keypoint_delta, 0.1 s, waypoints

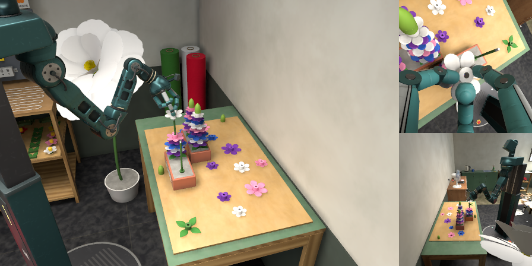R -125 687 1209, 42 83 -36, -66 0 -76, 24, tips 0 -19 142, 18 10 157, 19 -11 99. Base. Camera 1731, -1 55 84, 100 1 0

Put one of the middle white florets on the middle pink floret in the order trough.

R505507507482499472502493495t500501499i496498499m500500501 B500500500
